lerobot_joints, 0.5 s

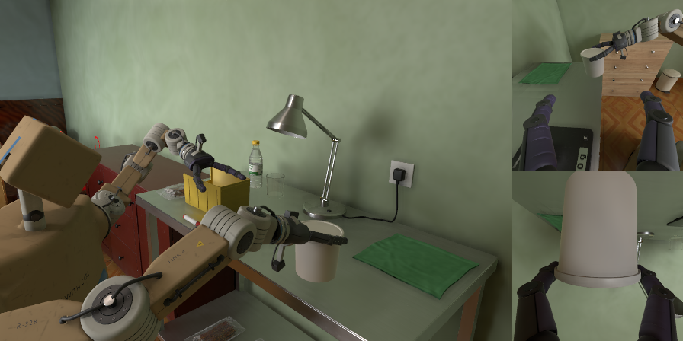R joints 104 -6 -60 46 -45 -13 -10, 639 125 167, 62 71 -34, -75 66 0, 111, tips 0 -64 147, 0 64 147. L joints 53 98 5 126 -52 28 -154, 386 317 218, 71 -60 -36, -65 -76 0, 126, tips 0 75 146, 0 -74 147. Torso joints 321. Camera 544 -652 535, -6 96 -28, 100 7 1
{"right_j1.pos": 103.6, "right_j2.pos": -5.9, "right_j3.pos": -59.6, "right_j4.pos": 46.3, "right_j5.pos": -44.8, "right_j6.pos": -12.9, "right_j7.pos": -10.5, "right_grip.pos": 88, "right_thumb_x.pos": 0.0, "right_thumb_y.pos": -64.3, "right_thumb_z.pos": 146.8, "right_index_x.pos": 0.0, "right_index_y.pos": 63.6, "right_index_z.pos": 147.1, "left_j1.pos": 53.3, "left_j2.pos": 97.6, "left_j3.pos": 4.6, "left_j4.pos": 125.9, "left_j5.pos": -52.2, "left_j6.pos": 28.1, "left_j7.pos": -153.8, "left_grip.pos": 100, "left_thumb_x.pos": 0.0, "left_thumb_y.pos": 74.6, "left_thumb_z.pos": 146.0, "left_index_x.pos": 0.0, "left_index_y.pos": -74.1, "left_index_z.pos": 146.5, "t1.pos": 320.7}

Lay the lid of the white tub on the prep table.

{"right_j1.pos": 106.7, "right_j2.pos": -8.7, "right_j3.pos": -55.4, "right_j4.pos": 48.7, "right_j5.pos": -53.1, "right_j6.pos": 1.3, "right_j7.pos": -13.1, "right_grip.pos": 76, "right_thumb_x.pos": 0.0, "right_thumb_y.pos": -39.5, "right_thumb_z.pos": 148.8, "right_index_x.pos": 0.0, "right_index_y.pos": 24.8, "right_index_z.pos": 147.1, "left_j1.pos": 63.8, "left_j2.pos": 95.9, "left_j3.pos": -5.2, "left_j4.pos": 128.5, "left_j5.pos": -53.5, "left_j6.pos": 26.4, "left_j7.pos": -153.2, "left_grip.pos": 100, "left_thumb_x.pos": 0.0, "left_thumb_y.pos": 74.6, "left_thumb_z.pos": 146.0, "left_index_x.pos": 0.0, "left_index_y.pos": -74.1, "left_index_z.pos": 146.5, "t1.pos": 321.5}
